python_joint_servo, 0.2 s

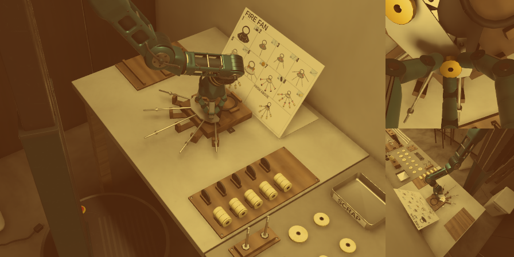R joints 0 25 49 28 -103 46, 446 47 67, -1 -1 -100, 68 -73 0, 20, tips 0 -18 152, 16 9 152, -15 9 152. Torso joints 844. Base. Camera 13 -1200 1324, 20 67 -71, 96 -27 1
arm.servo_j([0.007, 0.431, 0.861, 0.491, -1.793, 0.799])
arm.gripper.move(0.020)
arm.move_thumb(0.000, -0.018, 0.152)
arm.move_index(0.016, 0.009, 0.152)
arm.move_middle(-0.015, 0.009, 0.152)
torso.move(0.844)
base.move(0.000, 0.000, 0.000)

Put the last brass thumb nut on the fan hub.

arm.servo_j([0.058, 0.306, 1.061, 0.663, -1.599, 1.212])
arm.gripper.move(0.005)
arm.move_thumb(0.000, -0.003, 0.145)
arm.move_index(-0.003, -0.003, 0.140)
arm.move_middle(0.002, -0.002, 0.141)
